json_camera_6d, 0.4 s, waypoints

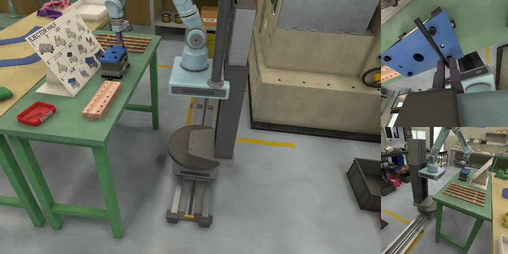R -387 -472 1538, -3 79 61, 39 -55 74, 9. Base. Camera 1597, 4 -77 -63
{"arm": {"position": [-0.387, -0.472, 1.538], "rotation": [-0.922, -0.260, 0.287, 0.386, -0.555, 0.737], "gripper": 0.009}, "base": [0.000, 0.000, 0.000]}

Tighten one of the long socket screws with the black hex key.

{"arm": {"position": [-0.385, -0.475, 1.543], "rotation": [-0.823, -0.369, 0.433, 0.568, -0.487, 0.664], "gripper": 0.000}, "base": [0.000, 0.000, -0.001]}
